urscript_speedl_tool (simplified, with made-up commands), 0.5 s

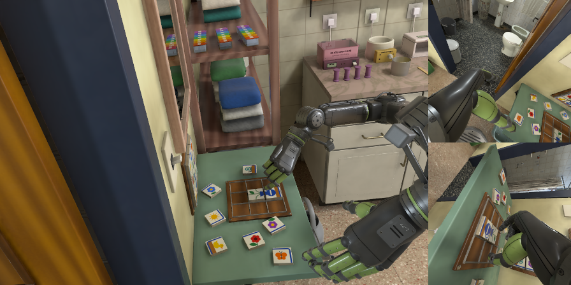R 88 684 823, -63 76 16, -25 0 -97, 38, tips 15 11 124, 15 83 125, 6 44 74, -10 40 66, -21 39 60. L 139 453 396, -37 66 65, 69 -27 67, 96, tips 15 12 123, 21 -106 124, 4 -106 125, -13 -107 122, -28 -104 102. Base. Camera 738, -7 54 84, 99 12 0

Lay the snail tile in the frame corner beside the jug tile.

right: speedl(in_tool([-0.052, -0.074, 0.043, 0.73, -0.01, 0.85]), a=5)
right: rq_move(155)
right: set_thumb([0.000, 0.000, 0.000])
right: set_index([0.000, 0.000, 0.000])
right: set_middle([0.000, 0.000, 0.000])
right: set_ring([0.000, 0.000, 0.000])
right: set_little([0.000, 0.000, 0.000])
left: speedl(in_tool([0.000, 0.001, 0.000, 0.00, 0.00, 0.00]), a=5)
left: rq_move(0)
left: set_thumb([0.000, 0.000, 0.000])
left: set_index([0.000, 0.000, 0.000])
left: set_middle([0.000, 0.000, 0.000])
left: set_ring([0.000, 0.000, 0.000])
left: set_little([0.000, 0.000, 0.000])
set_base([0.000, 0.000, 0.000])
